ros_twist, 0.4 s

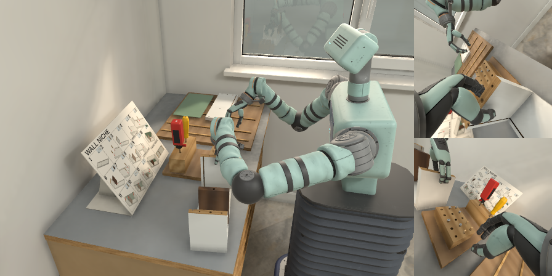R 480 -219 158, 0 26 -97, 91 40 11, 20, tips 12 23 104, 20 56 105, 5 56 105. L 497 45 153, 20 12 -97, -15 98 9, 29, tips 12 -17 104, 19 -59 104, 5 -59 105. Base. Camera 255 1094 912, 22 -82 -52, -97 -25 -2

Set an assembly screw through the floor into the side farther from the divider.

right_twist: {linear: {x: 0.000, y: 0.000, z: 0.000}, angular: {x: 0.00, y: 0.00, z: 0.00}}
right_gripper: {position: 0.020}
right_thumb: {thumb_x: 0.000, thumb_y: 0.000, thumb_z: 0.000}
right_index: {index_x: 0.000, index_y: 0.000, index_z: 0.000}
right_middle: {middle_x: 0.000, middle_y: 0.000, middle_z: 0.000}
left_twist: {linear: {x: 0.000, y: 0.000, z: 0.010}, angular: {x: 0.00, y: 0.00, z: 0.00}}
left_gripper: {position: 0.033}
left_thumb: {thumb_x: 0.000, thumb_y: 0.000, thumb_z: 0.000}
left_index: {index_x: 0.001, index_y: 0.004, index_z: 0.001}
left_middle: {middle_x: 0.000, middle_y: 0.003, middle_z: 0.001}
cmd_vel: {linear: {x: 0.000, y: 0.000}, angular: {z: 0.000}}
